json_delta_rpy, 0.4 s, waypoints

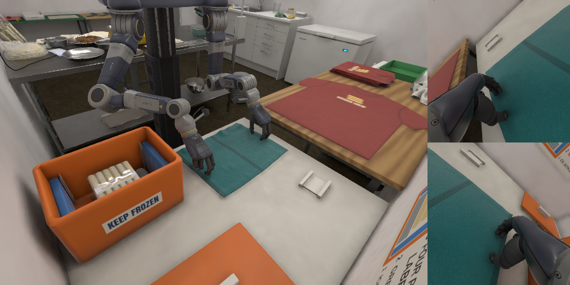R 558 -161 19, 2 0 -100, 99 12 2, 43, tips 15 18 124, 24 76 126, 6 76 125, -10 40 67, -21 39 60. L 517 169 18, 2 1 -100, -99 -12 -2, 44, tips 15 -18 125, 24 -76 125, 6 -76 125, -10 -40 66, -21 -39 60. Base. Camera 1039 -481 597, -62 47 -62, 57 82 5

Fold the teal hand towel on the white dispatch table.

{"right": {"position": {"x": -0.4, "y": -0.2, "z": -2.8}, "grip": 0.40, "thumb": {"thumb_x": 0.3, "thumb_y": 4.0, "thumb_z": 0.0}, "index": {"index_x": 0.0, "index_y": -5.0, "index_z": 0.0}, "middle": {"middle_x": 0.0, "middle_y": -4.0, "middle_z": 0.0}, "ring": {"ring_x": 0.0, "ring_y": -0.7, "ring_z": -0.5}, "little": {"little_x": 0.2, "little_y": 0.0, "little_z": 0.1}}, "left": {"position": {"x": -0.5, "y": 0.3, "z": -2.5}, "grip": 0.40, "thumb": {"thumb_x": 0.0, "thumb_y": -4.1, "thumb_z": 0.0}, "index": {"index_x": 0.0, "index_y": 4.0, "index_z": 0.0}, "middle": {"middle_x": 0.0, "middle_y": 4.0, "middle_z": -0.1}, "ring": {"ring_x": -0.1, "ring_y": -0.1, "ring_z": -0.5}, "little": {"little_x": 0.7, "little_y": -0.5, "little_z": -0.2}}, "base": {"forward": 0.1, "left": 0.0, "turn_left": 0.0}}
